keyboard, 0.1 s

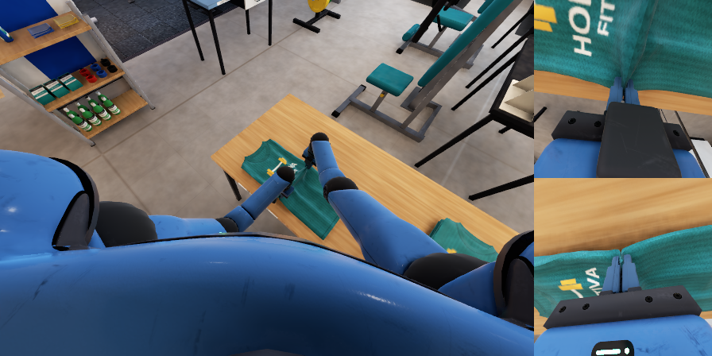R 232 863 492, 0 100 0, 73 0 -68, 7. L 75 863 322, 0 100 0, 73 0 -68, 8. Base. Camera 919, 0 90 43, 100 0 0

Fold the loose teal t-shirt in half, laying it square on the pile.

R> r6 x1 L> r6 x1
